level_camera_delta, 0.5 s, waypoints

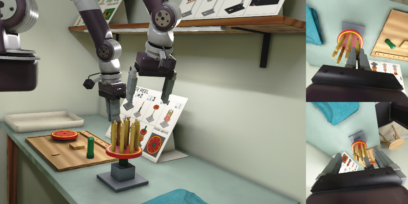R -6 122 800, -14 94 31, -92 -1 -39, 94. L -114 225 956, 11 99 10, -62 -1 79, 12. Base. Camera 1225, 1 17 99, 100 -7 0

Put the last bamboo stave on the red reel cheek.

R500500500 L500502500500500499488 B500500500
